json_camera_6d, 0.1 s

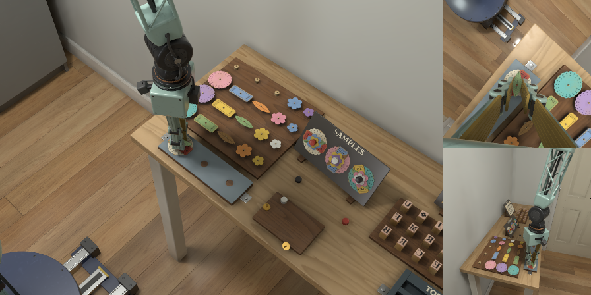R -113 -24 1420, 1 58 81, 18 -80 57, 20. Base. Camera 1185, -1 -58 -81
{"arm": {"position": [-0.113, -0.024, 1.420], "rotation": [-0.984, -0.141, 0.107, 0.177, -0.801, 0.572], "gripper": 0.020}, "base": [0.000, 0.000, 0.000]}

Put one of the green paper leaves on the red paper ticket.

{"arm": {"position": [-0.113, -0.022, 1.423], "rotation": [-0.984, -0.140, 0.108, 0.177, -0.801, 0.572], "gripper": 0.016}, "base": [0.000, 0.000, 0.000]}
